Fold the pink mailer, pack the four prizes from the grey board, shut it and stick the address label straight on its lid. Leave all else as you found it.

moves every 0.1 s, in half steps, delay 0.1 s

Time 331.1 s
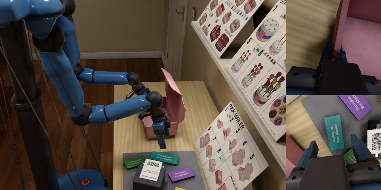C533 R532732508525597494475500403081e439691505 L520752608548587510518501402013e412693611

hold
hold
hold
R499530503 L500512500500500500500
R501560502 L499524498
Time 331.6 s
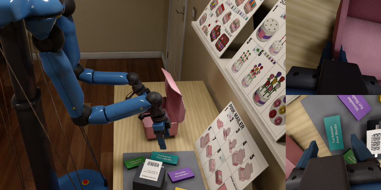C533 R532734508525597494475500403081e438691505 L519753608547588510519501402013e412693610

R501572502 L501524497
R499570503 L500518500499500498520
R499570503 L499510503
R498566501 L498508501
R498546501 L498506501
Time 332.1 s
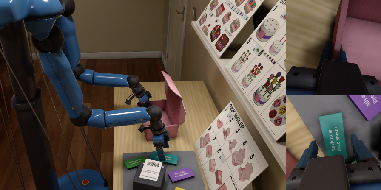C533 R532754509525597494475500403081e438691505 L520756608547588509518500402013e413693610

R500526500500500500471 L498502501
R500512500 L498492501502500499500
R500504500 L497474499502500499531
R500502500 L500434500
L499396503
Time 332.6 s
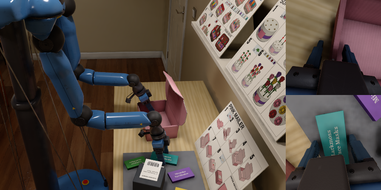C533 R532758509525597494475500403059e438691505 L520749608547588510518501402062e412693610

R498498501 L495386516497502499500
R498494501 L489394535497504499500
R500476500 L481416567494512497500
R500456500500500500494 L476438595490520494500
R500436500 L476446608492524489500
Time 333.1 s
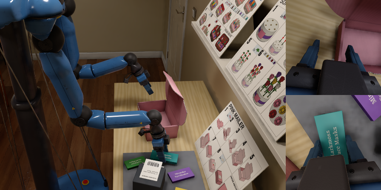C533 R532753509525597494475500403058e438691505 L516724622550586501509495401064e410694611

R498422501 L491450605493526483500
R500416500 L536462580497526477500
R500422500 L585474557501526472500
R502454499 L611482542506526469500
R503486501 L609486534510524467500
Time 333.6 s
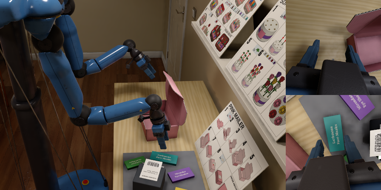C533 R532734509525597494475500403051e438691505 L529714642567573484482495402064e421692617

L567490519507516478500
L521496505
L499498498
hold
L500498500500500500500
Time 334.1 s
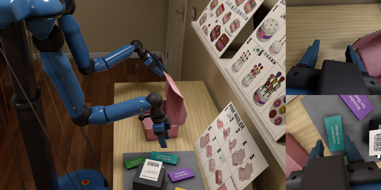C533 R532733509525597494475500403051e439691505 L538713645572567481475500403064e426691620

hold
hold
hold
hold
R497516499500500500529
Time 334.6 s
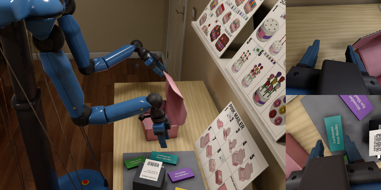C533 R532734509525597494475500403051e439691505 L538713645572567481475499403064e426691620

R497532499
R499540498 L499500498
R499540498
R499538498500502500500
R497538499
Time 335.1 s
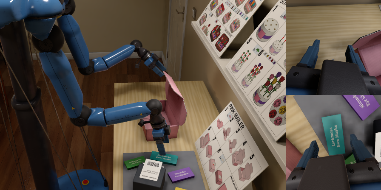C533 R532745508525597493474500403080e437691505 L538713645572567481475499403064e426691620

R498538501
R498538501
R500538500
R500536500
R500530500
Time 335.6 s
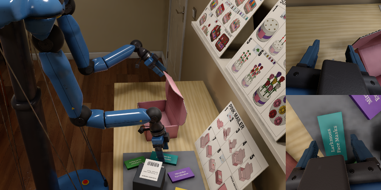C533 R531755509525597493474500403080e438691505 L538713645572567481475499403064e426691620

R500522500500500500470
R500512500
R500504500
hold
hold
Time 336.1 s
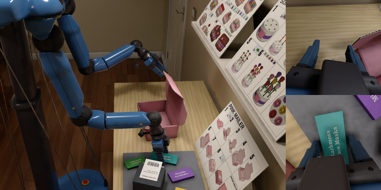C533 R532758509525597493474500403058e438691505 L538713645572567481475499403064e426691620

hold
hold
R500498500500500500492
R500494500
R500476500
R499456498
